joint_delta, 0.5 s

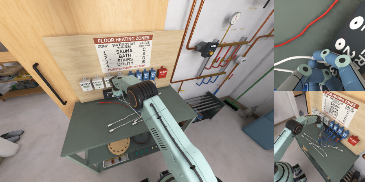R joints -16 53 58 -11 42 22, 705 182 63, 36 0 -93, 93 0 36, 19, tips 0 29 102, 8 -9 142, -9 -9 142. Torso joints 277. Base. Camera 50 186 685, 72 -21 -66, -29 -96 0

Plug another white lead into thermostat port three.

R503515475502504494486t500499498i489509498m511508498 B500500500
